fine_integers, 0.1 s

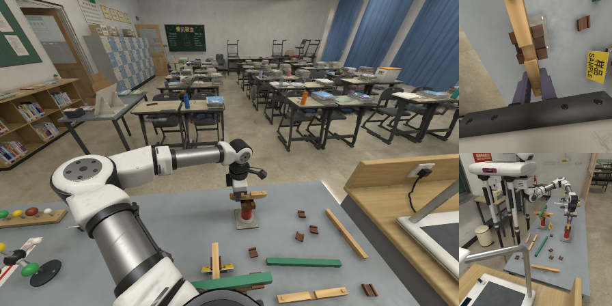R 647 -86 175, 0 0 -100, -100 2 0, 17. Base. Camera 257 -10 682, 80 -9 -59, -11 -99 0
64685,-8649,17504,22023,-22375,10,1692,0,0,0

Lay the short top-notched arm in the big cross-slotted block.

64676,-8699,17526,22120,-22285,11,0,-3,-1,0
